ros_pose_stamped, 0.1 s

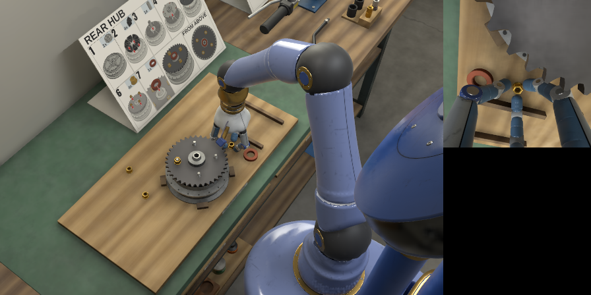R 449 -138 32, 0 0 -100, 99 -15 0, 22, tips 0 -19 147, 16 9 147, -16 9 147. Camera -63 538 1157, 37 -46 -80, -77 -63 0
pose: {position: {x: 0.4491, y: -0.1384, z: 0.0323}, orientation: {x: -0.758, y: -0.652, z: 0.002, w: 0.000}}
gripper: {position: 0.0216}
thumb: {thumb_x: 0.0000, thumb_y: -0.0190, thumb_z: 0.1470}
index: {index_x: 0.0161, index_y: 0.0093, index_z: 0.1467}
middle: {middle_x: -0.0164, middle_y: 0.0091, middle_z: 0.1470}

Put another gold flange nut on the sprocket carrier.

pose: {position: {x: 0.4493, y: -0.1384, z: 0.0323}, orientation: {x: -0.758, y: -0.652, z: 0.002, w: 0.000}}
gripper: {position: 0.0141}
thumb: {thumb_x: 0.0000, thumb_y: -0.0140, thumb_z: 0.1470}
index: {index_x: 0.0121, index_y: 0.0068, index_z: 0.1468}
middle: {middle_x: -0.0124, middle_y: 0.0066, middle_z: 0.1470}
